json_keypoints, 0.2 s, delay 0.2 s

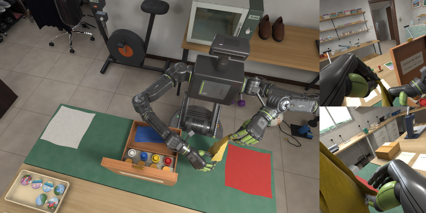R 518 41 937, -35 80 -49, 89 45 9, 20, tips 15 29 125, 21 64 125, 4 64 125, -13 65 121, -28 67 109. L 477 73 1136, 31 -55 -78, -87 17 -46, 0, tips 13 -47 123, 23 -50 126, 3 -45 124, -12 -47 122, -28 -48 110. Base. Camera 862 -153 1864, -53 -12 -84, -24 97 1
{"right": {"points": [560.3, -54.6, 996.1, 500.0, 31.8, 935.1, 535.8, 50.0, 938.9], "thumb": [14.9, 28.9, 124.6], "index": [21.2, 64.1, 125.1], "middle": [3.8, 64.2, 125.4], "ring": [-12.7, 64.8, 121.4], "little": [-27.5, 66.7, 109.2]}, "left": {"points": [440.0, 139.0, 1229.9, 468.0, 75.2, 1131.7, 485.4, 71.8, 1141.0], "thumb": [13.4, -47.0, 122.6], "index": [22.6, -50.1, 125.7], "middle": [3.3, -44.9, 124.2], "ring": [-12.2, -46.5, 121.9], "little": [-27.7, -48.5, 109.6]}, "base": [0.0, 0.0, 0.000]}

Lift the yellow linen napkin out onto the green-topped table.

{"right": {"points": [556.6, -44.8, 990.9, 496.5, 41.6, 929.9, 531.9, 59.6, 933.6], "thumb": [14.8, 28.9, 124.7], "index": [21.1, 64.1, 124.9], "middle": [3.8, 63.9, 125.4], "ring": [-12.7, 64.6, 121.4], "little": [-27.4, 66.5, 109.2]}, "left": {"points": [439.6, 138.6, 1230.5, 467.7, 74.8, 1132.4, 485.1, 71.4, 1141.6], "thumb": [19.4, -74.3, 107.6], "index": [18.2, -29.0, 116.2], "middle": [5.5, -37.9, 120.3], "ring": [-12.2, -47.3, 121.9], "little": [-27.6, -48.4, 109.6]}, "base": [0.0, 0.1, 0.000]}
